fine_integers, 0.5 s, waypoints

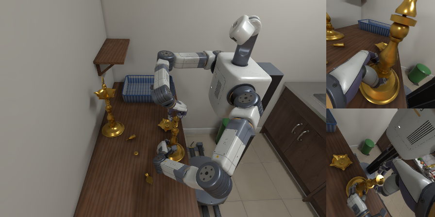R 352 107 1097, 0 0 -100, -86 -50 0, 40, tips 15 20 124, 24 74 125, 6 75 125, -10 40 66, -22 39 60. L 354 111 851, -63 -45 -64, -50 86 -11, 40, tips 14 -19 124, 23 -77 125, 7 -71 125, -10 -43 56, -22 -42 51. Base. Camera 476 770 1721, -6 -76 -64, -100 5 4
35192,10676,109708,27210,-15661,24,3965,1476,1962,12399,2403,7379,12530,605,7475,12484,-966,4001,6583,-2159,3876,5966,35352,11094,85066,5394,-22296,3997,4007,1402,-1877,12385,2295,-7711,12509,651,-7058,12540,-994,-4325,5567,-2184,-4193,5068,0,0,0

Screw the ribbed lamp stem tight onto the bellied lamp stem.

35007,10853,109697,26938,-16092,42,3095,1476,2362,12399,2403,6879,12530,605,7075,12484,-970,4003,6565,-2123,3924,5931,35370,11019,85052,5450,-22289,3900,2532,2000,-5083,11584,2199,-5849,12100,526,-5470,11948,-1007,-4350,5554,-2111,-4112,5135,0,7,-1
